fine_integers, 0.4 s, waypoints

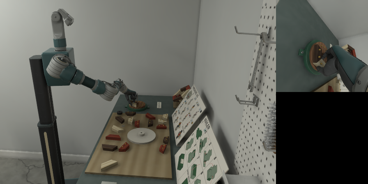R 524 252 913, 30 -27 -92, 66 75 0, 14, tips 15 27 124, 16 66 125, 7 45 62, -10 43 56, -22 41 51. Base. Camera 384 -1455 1648, 10 93 -35, 99 -11 0
52374,25244,91311,9693,25746,-2055,1410,1547,2673,12433,1558,6617,12493,687,4549,6238,-1008,4259,5562,-2175,4135,5101,0,0,0

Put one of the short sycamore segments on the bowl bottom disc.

52401,25220,91235,9722,25778,-1955,2372,1506,1850,12442,1519,7436,12508,688,4448,6438,-948,4135,5643,-2105,4054,5193,-26,17,0
